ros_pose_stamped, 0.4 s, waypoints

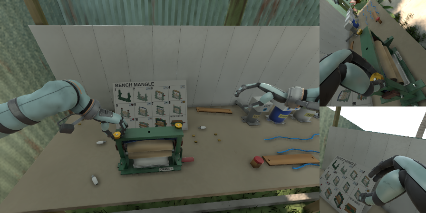R 479 -335 341, 23 70 -68, 83 22 51, 36, tips 12 15 105, 18 64 105, 3 64 105. L 440 120 238, 0 0 -100, -25 97 0, 16, tips 18 -25 104, 14 -54 105, 2 -54 104. Base. Camera 131 -9 578, 81 -7 -58, -8 -100 1
right_pose: {position: {x: 0.4786, y: -0.3347, z: 0.3411}, orientation: {x: -0.489, y: -0.774, z: -0.390, w: 0.099}}
right_gripper: {position: 0.0364}
right_thumb: {thumb_x: 0.0121, thumb_y: 0.0150, thumb_z: 0.1045}
right_index: {index_x: 0.0176, index_y: 0.0639, index_z: 0.1051}
right_middle: {middle_x: 0.0032, middle_y: 0.0641, middle_z: 0.1049}
left_pose: {position: {x: 0.4403, y: 0.1199, z: 0.2376}, orientation: {x: 0.124, y: -0.992, z: 0.000, w: 0.001}}
left_gripper: {position: 0.0161}
left_thumb: {thumb_x: 0.0177, thumb_y: -0.0253, thumb_z: 0.1035}
left_index: {index_x: 0.0140, index_y: -0.0543, index_z: 0.1046}
left_middle: {middle_x: 0.0018, middle_y: -0.0536, middle_z: 0.1044}
base: {forward: 0.0000, left: 0.0000, turn_left: 0.000}

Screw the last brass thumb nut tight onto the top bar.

right_pose: {position: {x: 0.4801, y: -0.3340, z: 0.3406}, orientation: {x: -0.488, y: -0.774, z: -0.391, w: 0.099}}
right_gripper: {position: 0.0356}
right_thumb: {thumb_x: 0.0108, thumb_y: 0.0137, thumb_z: 0.1043}
right_index: {index_x: 0.0176, index_y: 0.0640, index_z: 0.1051}
right_middle: {middle_x: 0.0033, middle_y: 0.0642, middle_z: 0.1048}
left_pose: {position: {x: 0.4431, y: 0.1206, z: 0.2383}, orientation: {x: -0.006, y: -1.000, z: 0.002, w: -0.001}}
left_gripper: {position: 0.0005}
left_thumb: {thumb_x: 0.0136, thumb_y: -0.0564, thumb_z: 0.0880}
left_index: {index_x: 0.0169, index_y: -0.0313, index_z: 0.0946}
left_middle: {middle_x: 0.0037, middle_y: -0.0438, middle_z: 0.0995}
base: {forward: 0.0003, left: 0.0007, turn_left: -0.001}
